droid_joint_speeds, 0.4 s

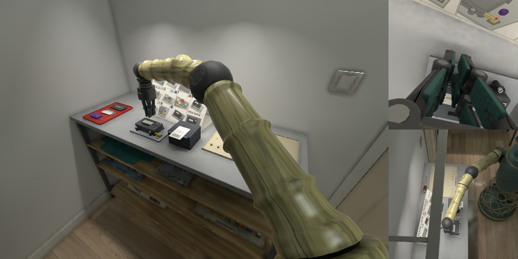R joints 114 -7 38 40 -32 -80 70, 975 87 66, 0 -1 -100, -64 -77 0, 8. Torso joints 482. Base. Camera 138 -16 490, 82 -15 -55, -17 -98 0

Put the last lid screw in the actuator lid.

[-0.01, 0.00, -0.02, 0.03, 0.00, 0.04, 0.03, 1.00, 0.000, 0.000, 0.000, 0.000]
